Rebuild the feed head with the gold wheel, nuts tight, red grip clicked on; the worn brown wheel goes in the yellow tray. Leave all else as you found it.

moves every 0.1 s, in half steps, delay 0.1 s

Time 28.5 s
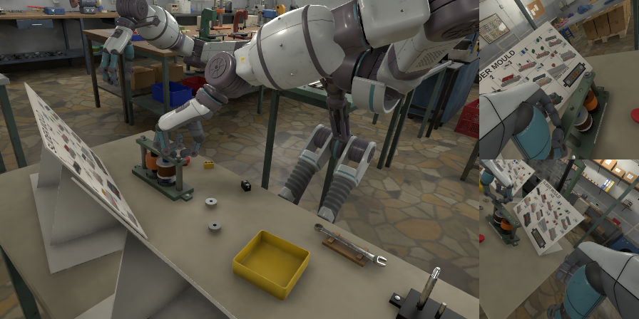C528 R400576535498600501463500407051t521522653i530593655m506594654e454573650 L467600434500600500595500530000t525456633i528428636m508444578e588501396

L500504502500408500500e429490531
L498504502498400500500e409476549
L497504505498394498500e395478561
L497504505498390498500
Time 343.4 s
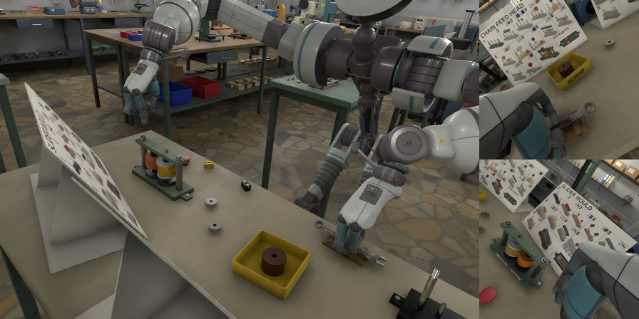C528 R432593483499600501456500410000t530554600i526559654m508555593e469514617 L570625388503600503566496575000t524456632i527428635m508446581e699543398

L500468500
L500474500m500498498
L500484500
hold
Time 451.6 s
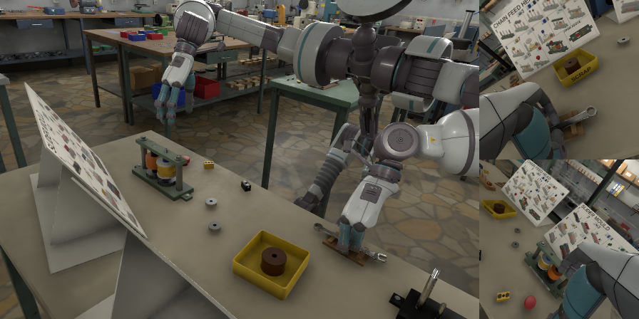C528 R460585480498600501464500407087t522505653i530611655m506613654e466528620 L571626390502600503554496584002t523457632i527426635m509444580e698550397

Rt500509500i500490500m500489500 Lt501509502i499493500m500500507
Rt500511500i500490500m500489500 Lt501505500i499493500m500500507
Ri500496500m500495500 Lt500500499i499495500m500500507
Rt500503500i500496500m500496500 Lm500501506
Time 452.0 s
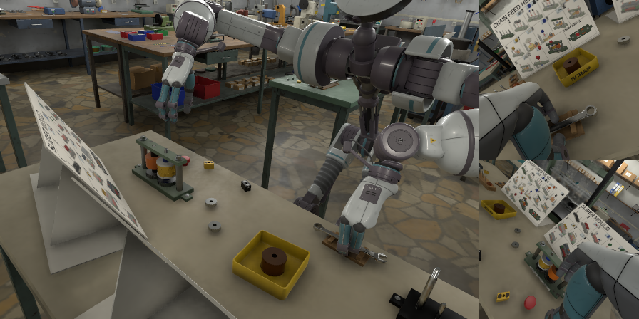C528 R460585480498600501464500407062t522517653i530598655m506599655e466528620 L571626390502600503554496584012t524465633i526419634m509445587e697550397

Rt500498500i500499500m500499500 Lt500499500i500498501
Rt500504500i500495500m500497500
Rt499500500i500499500m500499500 Li500499501
Rt500503500i500498500m500498500 Li499500501
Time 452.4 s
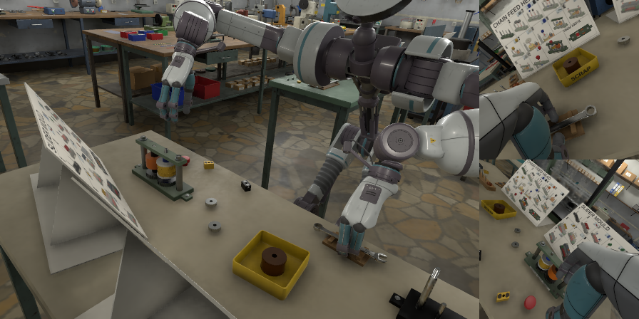C528 R460585480498600501464500407058t522518653i530596655m506597655e466528620 L571626390502600503554496584011t524464633i526418634m509446592e697550397

Rt500499500i500502500m499500500
Rt500501500i500501500 Li500501502
Rt500499500m500501500
Rt500499500 Lm500500501
R500502500t500499500 L500502500
R502512498t500501500 L500494500i500501501
R503526495 L500486500
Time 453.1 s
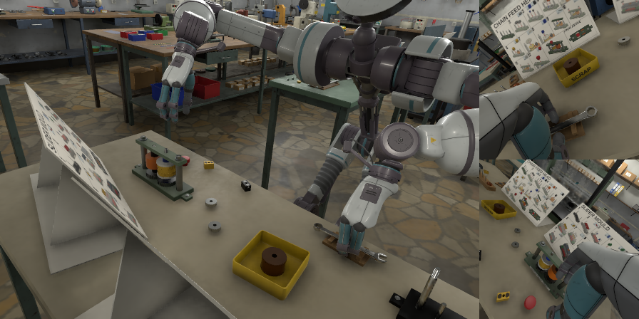C528 R460585480498600501464500407057t521519653i530596655m506597655e466528620 L571626390502600503554496584011t524464633i526419636m509446593e697550397

R508550492 L500476500i500501499
R512572489 L500464500
R512582489e490524482 L500438500
R512578489 L500416500
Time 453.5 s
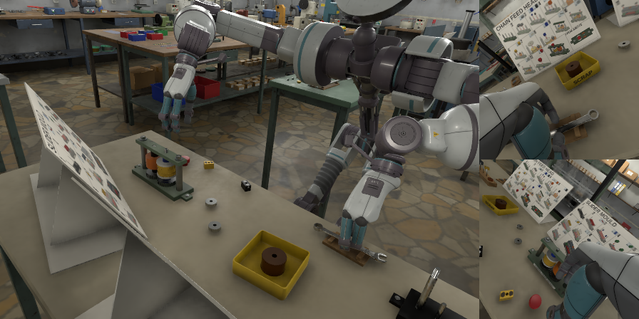C528 R462597478499600501464500407056t521520653i530596655m506597655e465531617 L571620390502600503554496584010t524463633i526420636m509446593e699547398

R508560492500500498500e493512489 L500400500e505466503
R505536495e495508489 L500398502e501462504
R502514498 L506398507500508500500e510468508
R502504500 L511402512500520500500e523474513
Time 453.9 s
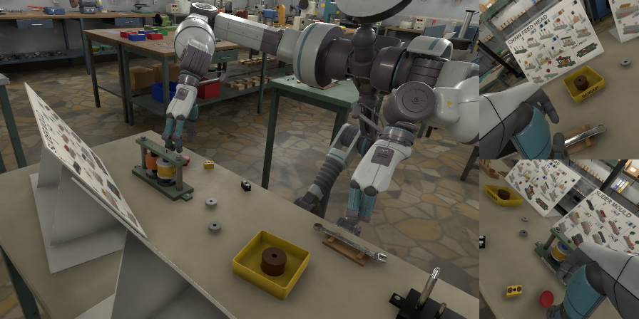C528 R464608477499600501464501407056t521520653i530596655m506597655e464533615 L571599390502600503554497584010t524463633i526420635m509446593e700540399

R502502500 L517422519500528500500e530484516
L519440522498532500500
L519454522498534500500
L521466520500536500500
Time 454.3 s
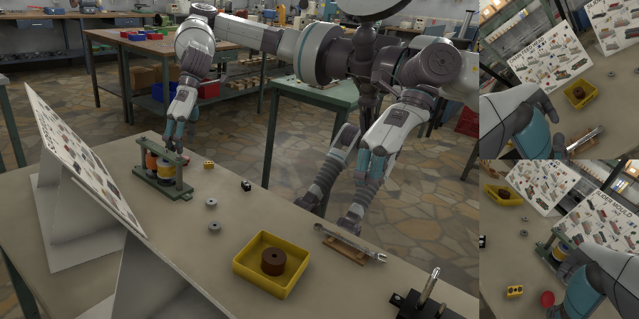C528 R464608477499600501464500407056t521520653i530596655m506597655e464533615 L574584393502600501568498573010t524463633i526420635m509446593e706538402

L519472520500536502500
L519476522500534502500
L519480520500532502500
L516484517502528502500
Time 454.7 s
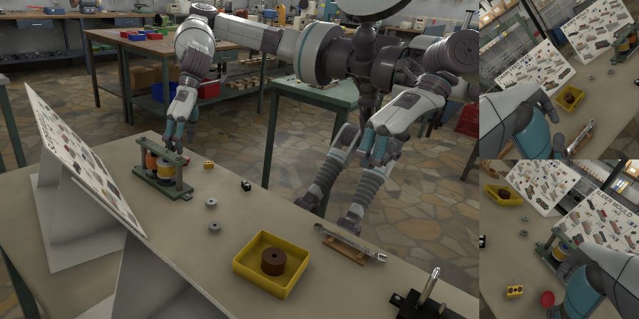C528 R464609477500600501464500407056t521520653i530596655m506597655e464533615 L578577398501600500585499553010t524463633i526420635m509446593e713540405

L513490511502520502500
L506494507502512500500
L503498503502506500500
L500500502500502500500
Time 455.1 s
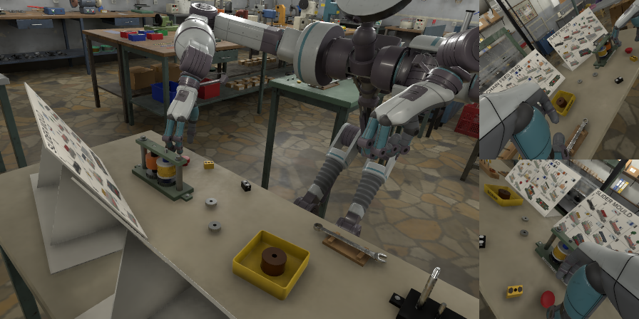C528 R464609477499600501464500407056t521520653i530596655m506597655e464533615 L581575401500600500592500538010t524463633i526420635m509446593e717541407

hold
hold
R500510500t500502500i500498500m500498500
R502520500m500499500
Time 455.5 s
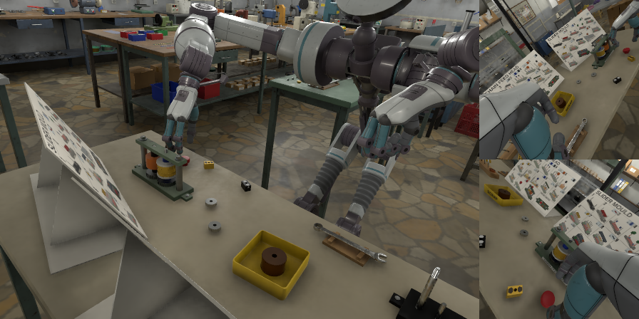C528 R464609477499600501464500407056t521520653i530596655m506597655e464533615 L581575401500600500592500538010t524463633i526420635m509446593e717541407

R502534500500500502500t500510499i500493499m500497499
R502540500t500501500i500499500m500499500
R502542500t500507499i500495499m500496499
R500536500t500497500i500502500m500499500
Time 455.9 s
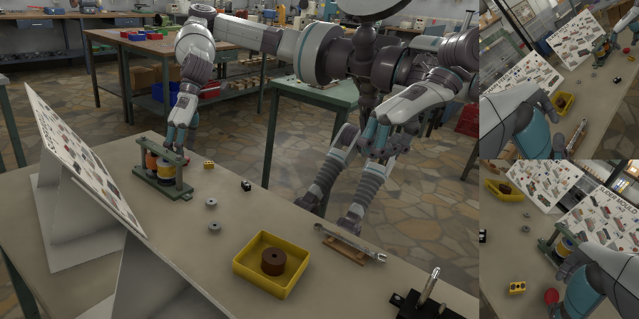C528 R464615476499600501464500407046t522526653i530591654m506594654e463534613 L581575401500600500592500538010t524463633i526420635m509446593e717541407

R498530500
R500522500
R500512500
R500504500
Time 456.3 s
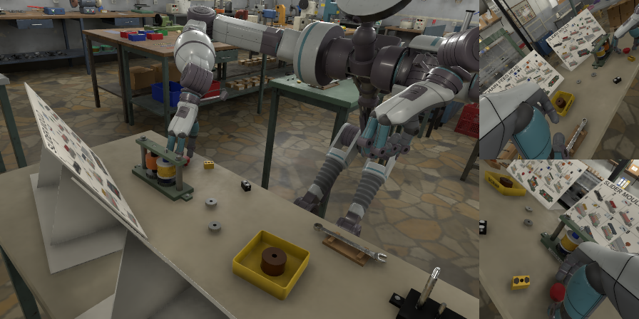C528 R464622476499600501464500407049t521524653i530593654m506593654e462536612 L581575401500600500592500538010t524463633i526420635m509446593e717541407

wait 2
Rt500503500i500497500m500497500
Rt500504500i500496500m500496500
Ri500496500
Rt500503500i500496500m500496500
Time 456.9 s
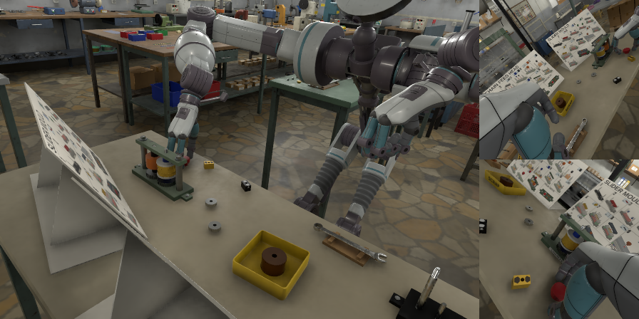C528 R464622476499600501464500407043t522526653i530590654m506590654e462536612 L581575401500600500592500538010t524463633i526420635m509446593e717541407

Rt500503500i500496500m500496500
Ri500496500m500496500
Rt500503500i500496500m500496500
Rt500503500i500496500m500496500
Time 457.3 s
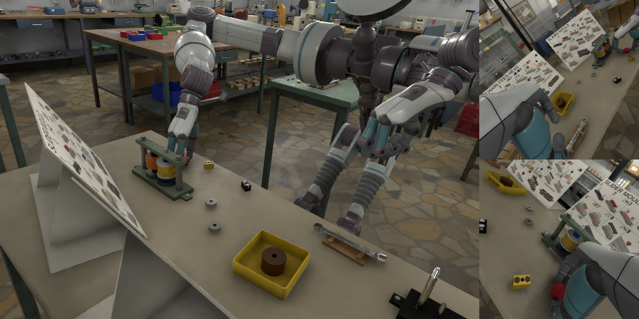C528 R464622476499600501464500407035t522529653i530585654m506585654e462536612 L581575401500600500592500538010t524463633i526420635m509446593e717541407

Rt500503500i500496500m500496500
Rt500503500i500496500m500496500
Rt500499500i500501500m500496500
Rm500496500
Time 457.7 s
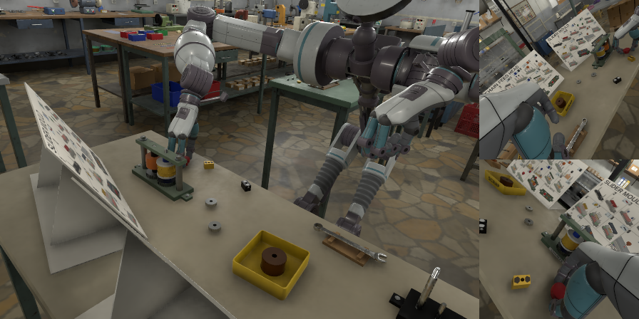C528 R464622476499600501464500407029t522531653i530582655m506580654e462536612 L581575401500600500592500538010t524463633i526420635m509446593e717541407

Rm500496500
Rt500501500m500501500
Rt500509499i500494499m500499500
Rt501515497i500491498m500498499
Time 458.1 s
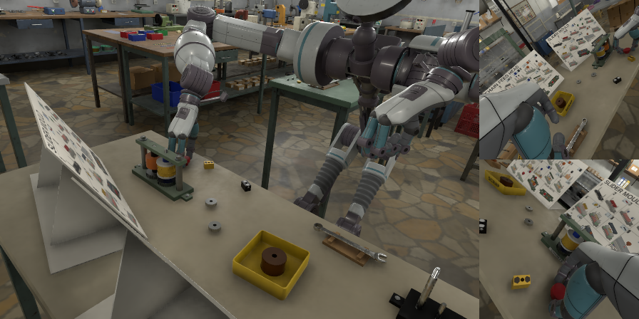C528 R464622476499600501464500407030t522530653i530583654m506578654e462536612 L581575401500600500592500538010t524463633i526420635m509446593e717541407

Rt501513497m500496498
Rt501514497i500491498m500495498
R500494500t501516496i500489497m500494498
R500484500t501518495i500488496e501502506
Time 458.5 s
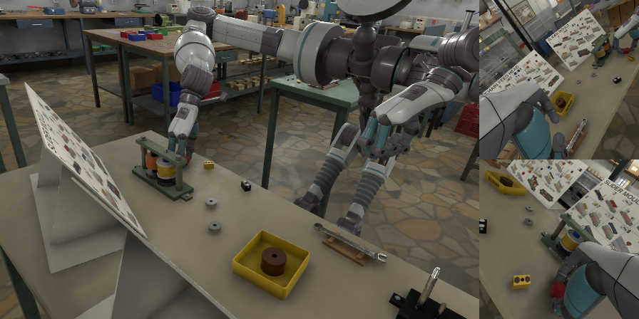C528 R464622476499600501464500407025t522534653i530581654m506578654e462536612 L581575401500600500592500538010t524463633i526420635m509446593e717541407

R500464500t501520494i499486496m500492497 Le502496502
R500438500t502521494i499486496
R502412500t502522494i499485496m501492497
R502400502i499484495
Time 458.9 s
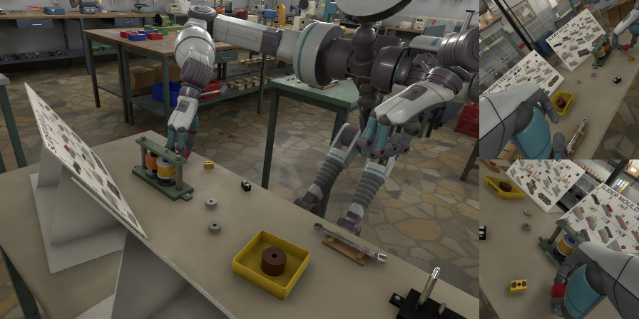C528 R464614476499600501464500407024t521534653i530581654m505577654e463534614 L581575401500600500592500538010t524463633i526420635m509446593e718540408

R501394494t502524493i499483495m501492497e508470506
R496394482t503527491i499482494m500491496e504468491
R491414459t503528491i500481494e497462462 L500500498
R483444426m501491497e490458430
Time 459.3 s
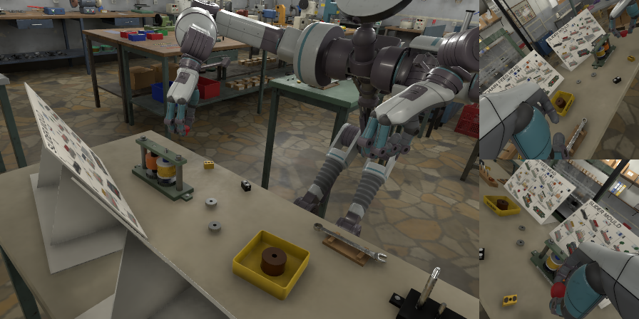C528 R464590474498600500464500407024t521534653i530580654m505577654e464525612 L581575401500600500592500538010t524463633i526420635m509446593e718540408

R480476402e487464405
R478494392
R477508401
R481520418
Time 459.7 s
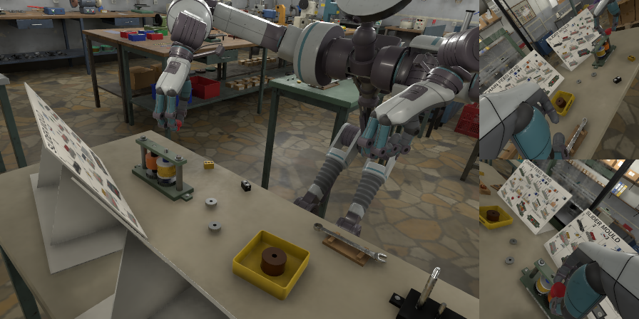C528 R461585457499600501464501407024t521534653i531580654m506577654e462520596 L581575401500600500592500538010t524463633i526420635m509446593e718540408

R488528445
R494530475
R497522495
hold
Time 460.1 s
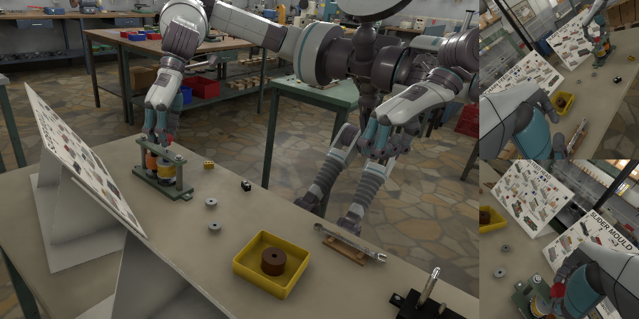C528 R458591444499600501464501407024t521534653i531580654m506577654e462519583 L581575401500600500592500538010t524463633i526420635m509446593e718540408

hold
R500500500498500500500
hold
hold
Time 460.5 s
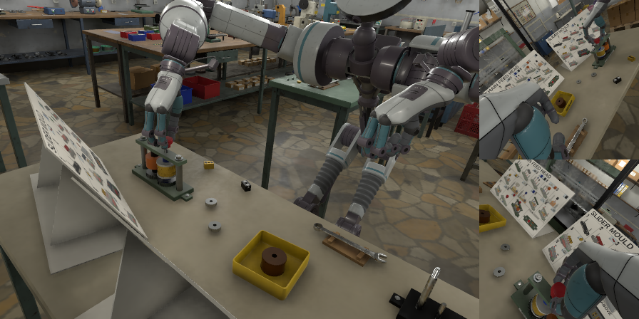C528 R458591444499600501464500407024t521534653i531580654m506577654e462519583 L581575401500600500592500538010t524463633i526420635m509446593e718540408

R500506500
R498510500
R498512500
R498510500
